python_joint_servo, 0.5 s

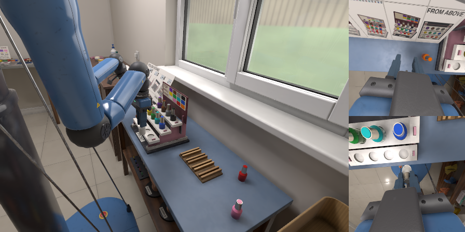R joints -49 1 107 0 -109 42, 316 51 143, 0 -1 -100, 11 -99 1, 17. L joints 43 -6 111 15 -91 -47, 384 424 133, 34 -3 -94, -11 -99 0, 34. Torso joints 737. Base. Camera 112 -607 535, 43 78 -46, 88 -47 3
right.servo_j([-0.849, 0.023, 1.874, -0.004, -1.906, 0.741])
right.gripper.move(0.017)
left.servo_j([0.759, -0.109, 1.940, 0.261, -1.595, -0.828])
left.gripper.move(0.034)
torso.move(0.737)
base.move(0.000, 0.000, 0.000)

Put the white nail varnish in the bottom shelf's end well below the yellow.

right.servo_j([-0.969, 0.334, 1.439, 0.001, -1.777, 0.863])
right.gripper.move(0.000)
left.servo_j([0.760, -0.109, 1.940, 0.262, -1.595, -0.829])
